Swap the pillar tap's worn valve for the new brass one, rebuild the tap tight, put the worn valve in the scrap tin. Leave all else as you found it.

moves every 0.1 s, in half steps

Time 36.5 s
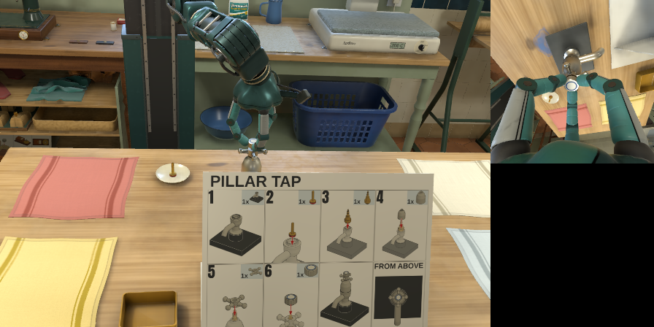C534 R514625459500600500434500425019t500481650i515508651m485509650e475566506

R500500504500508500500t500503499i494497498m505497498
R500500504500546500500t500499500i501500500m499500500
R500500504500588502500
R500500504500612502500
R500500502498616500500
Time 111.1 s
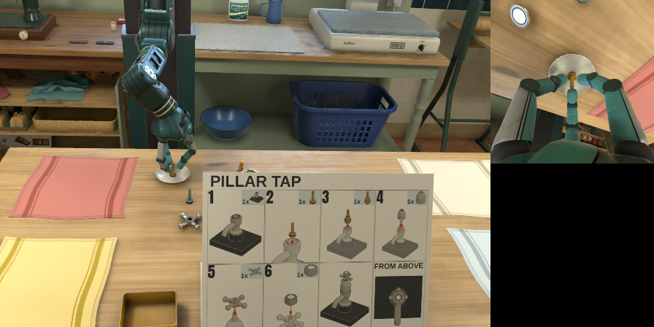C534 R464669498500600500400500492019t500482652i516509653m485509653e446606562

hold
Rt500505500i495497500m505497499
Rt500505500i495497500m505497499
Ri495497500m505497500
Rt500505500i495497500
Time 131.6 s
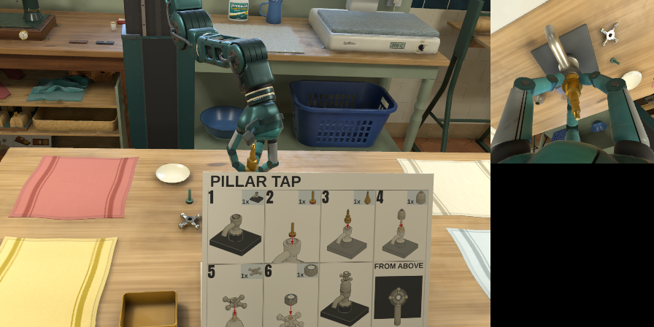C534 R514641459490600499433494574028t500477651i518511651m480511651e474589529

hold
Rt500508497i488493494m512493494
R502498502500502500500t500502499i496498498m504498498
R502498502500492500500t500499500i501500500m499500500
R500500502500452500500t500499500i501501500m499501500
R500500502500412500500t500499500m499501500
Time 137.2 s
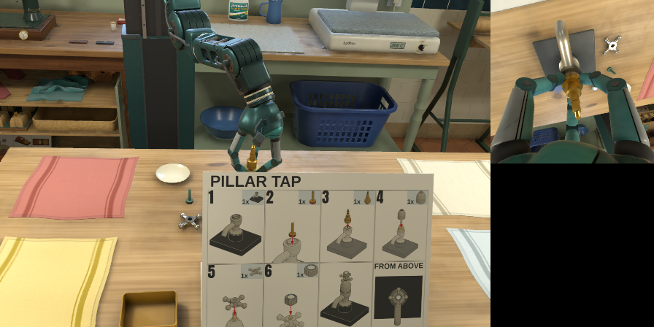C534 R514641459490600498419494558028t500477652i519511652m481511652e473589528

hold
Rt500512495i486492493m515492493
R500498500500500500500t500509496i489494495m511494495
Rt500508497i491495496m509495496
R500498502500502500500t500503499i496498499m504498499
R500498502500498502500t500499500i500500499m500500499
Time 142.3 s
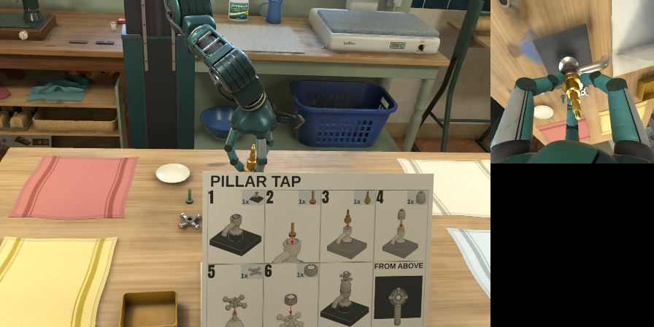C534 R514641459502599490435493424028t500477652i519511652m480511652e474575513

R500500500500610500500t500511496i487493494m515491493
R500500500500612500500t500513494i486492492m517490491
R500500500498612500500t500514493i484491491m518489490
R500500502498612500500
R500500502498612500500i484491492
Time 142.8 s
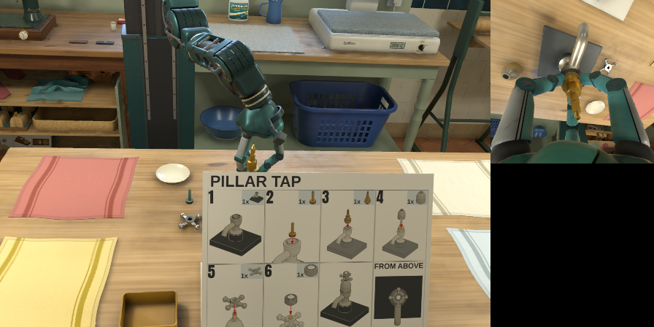C534 R514642459492599494403493522028t500478652i519511651m481511652e471587525

R500500500500612500500t500514494
R502498500498592500500
R502498500498550500500
hold
hold
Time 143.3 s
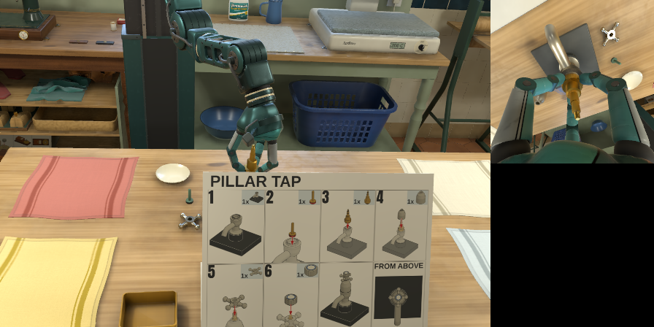C534 R514642459491600500433494574028t500478651i519511651m481511652e474589528

R500498502498502502500t500511496i487493494m515491493
R500498502498496502500t500504499i495497498m506497498
R500500504500458500500t500499500i501500500m499500500
R500500504502416500500
R498500504500392500500t500499500i501501500m498501500
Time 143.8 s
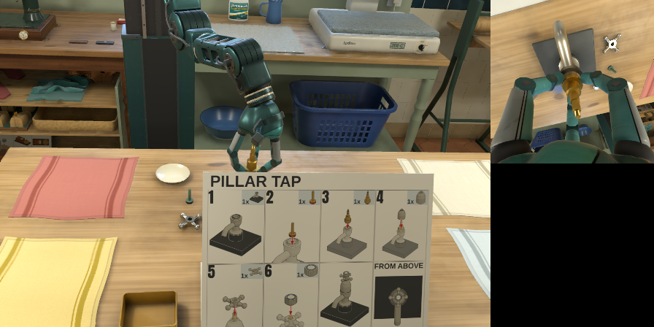C534 R514642460490599497415493553031t500475652i521512652m480512652e472589528

R498500500500388500500t500499500m498501500
R498500498500388500500t500499499i500500499
R500500498500388500500t500499499i500500499
R500500500500390500500
R500498500500392500500
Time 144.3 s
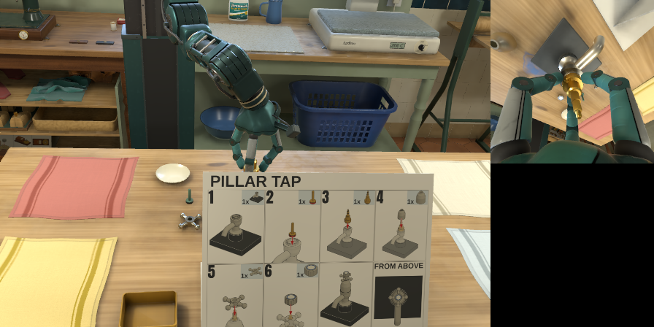C534 R514642460497599489410493457034t500474651i522513651m478513652e472582518

R498498500502396500500
R498500498502402500500t500498501i502501501
R498500498500430500500t500502501m504498500
R500498500500464500500
Rt500504500
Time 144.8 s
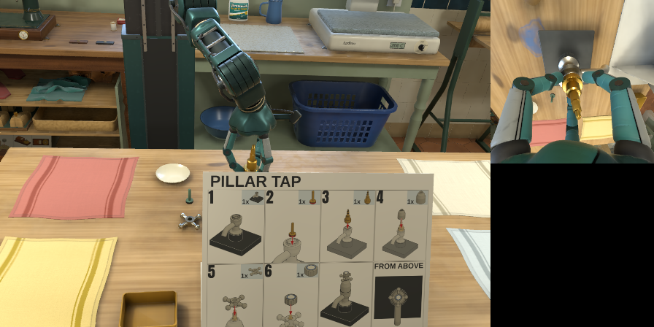C534 R514642459505599490458493410035t500474652i524514652m479512652e477566507

R502498502500498500500t500501500i499499500m501499500
R502500500500522500500t500504498i493496497m507496496
R502500500500558500500t500506497i491495496m509495495
R502500500500586500500
R502500500500602500500t500507497i493496497m510494496
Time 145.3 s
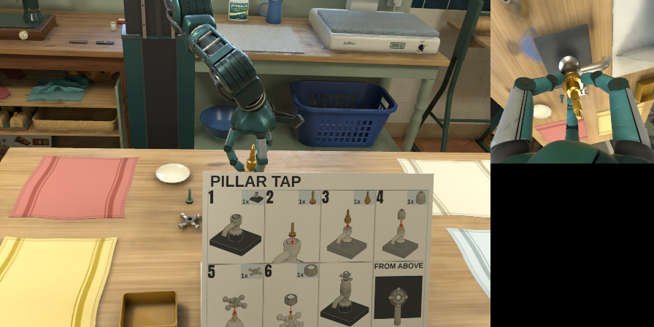C534 R514642460501599489431493428029t500477651i520512651m481511652e474575513

R502500500500608498500t500508497i491495496m512493495
R502500500500612498500t500510496i489493495m513492494
R502500498500612500500t500511496i487492495m515491493
R502500498500612500500t500513495i485491493m517490492
R500500498498612500500i484490493m518489491
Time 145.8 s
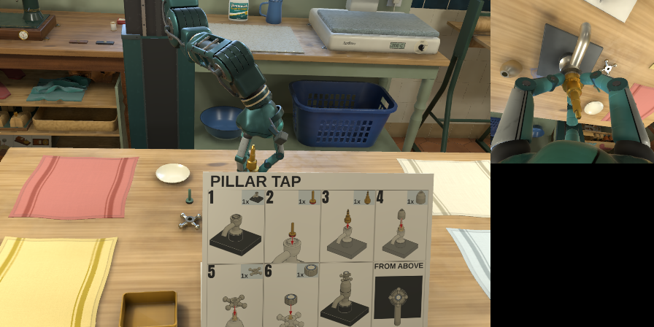C534 R514642459493599493401493508028t500478651i520511651m481511652e471587525

R500500498498612500500t500513494
R500500498498598500500t500509496i489494495m512493494
R500500500500560500500t500502499i497498499m503498499
R500500500500510500500t500499500i501500500m499500500
R498500502500452500500t500499500i501501500m499501500
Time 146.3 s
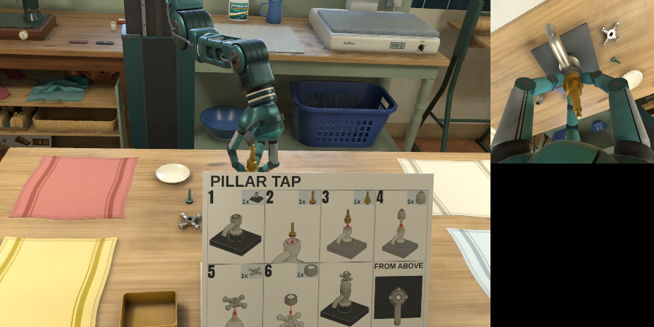C534 R514642459490599500432493573030t500477652i521512652m480511652e474589528

R498500502500410500500t500498500i501501500m498501500
R498500502500390500500
R498500500500386500500
R498500500500388498500i500500499
R498500500500390498500
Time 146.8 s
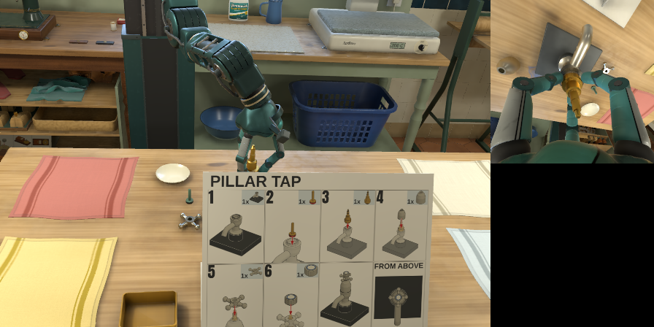C534 R514642459494599491401493492034t500475652i522513652m479512653e471586523

R498500500502388500500i499499500
R500500500502390500500i500500501m498501500
R500498500500396500500i499500500
R500500498500406500500t500500501i500500501m502499500
R500498500500436500500t500503501i497498501m504498500
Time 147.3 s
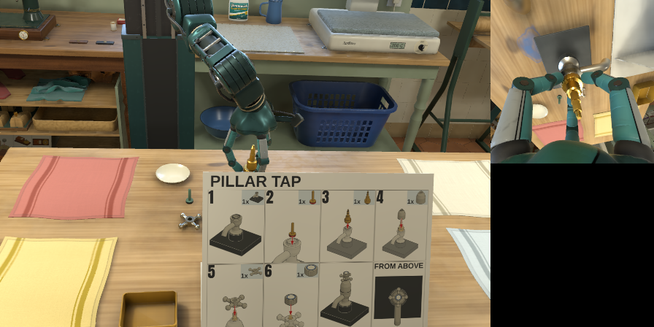C534 R514642459503599489442493419035t500475652i522513652m477513653e476570509

R500496502502472500500
Rt500501500i499500500m502499500
R500500502500502502500t500504498i494496497m507496497
R500502500500532500500t500509495i488493493m513492493
R502502500500566500500t500512494i484491491m517490491
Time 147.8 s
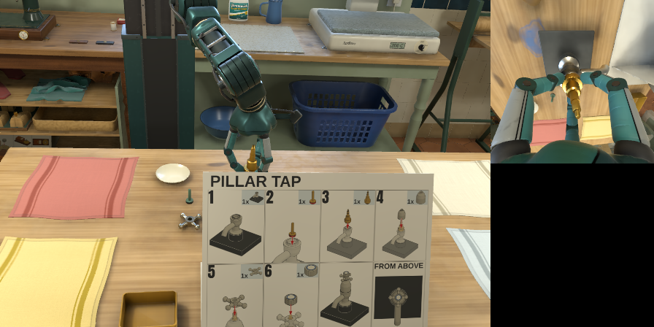C534 R514642459504599490457493410030t500477652i521512652m480512653e476568508

R500500502500592500500t500511495
R502498502500604500500t500512495i484491492m517490491
R502498502500610498500
R502498502500612498500
R502498502498612500500
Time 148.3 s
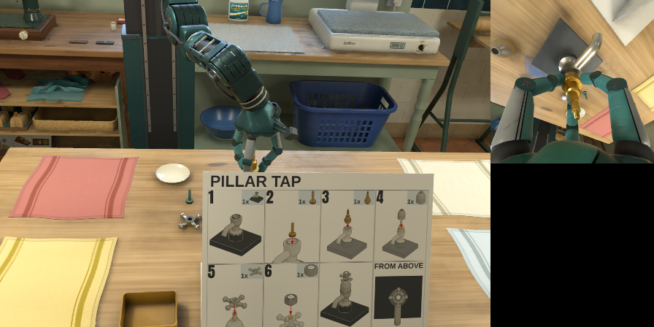C534 R514642459496600491404494474028t500478651i520511651m481511652e471584521

R502498502498612500500
R502498500498612500500
R502498500498612500500
R502498500498588500500
R502498500498546500500
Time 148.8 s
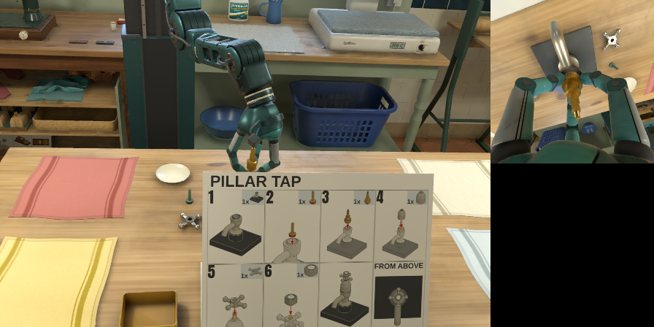C534 R514642459490600499425493566028t500478651i520511651m481511652e473589528

R502498500498514500500
hold
hold
Rt500506498i492495497m509495496
R502498500500494502500t500501500i499500500m501500500
R500498502500458502500t500499500i501500500m499500500
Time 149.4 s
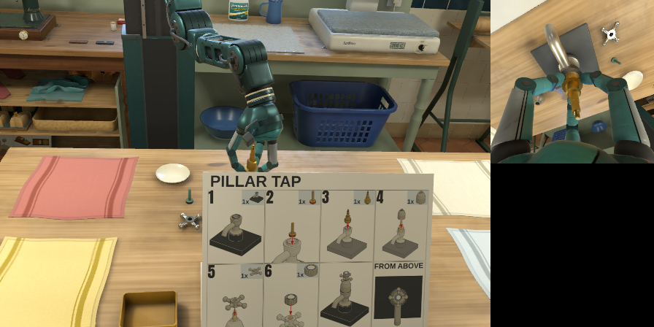C534 R514642459490600499433494574029t500477652i520512652m481511652e474589529

R500500502500416502500t500498500i501501500m499501500
R498500502500392500500t500498499i501501499m498501499
R498500500500388500500m498501500
R498498498500388498500
R498500498500388498500t500501500
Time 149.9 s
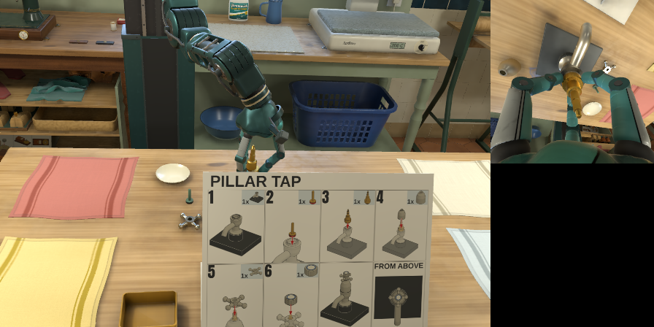C534 R514642460493599491400493495034t500474651i523513652m479512652e471586523

R500500498500390500500t500501500
R500500500500390500500
R500498500500394500500
R498498498500402500500t500498501i501501501
R498498498502430500500t500502501i498499501m504498500
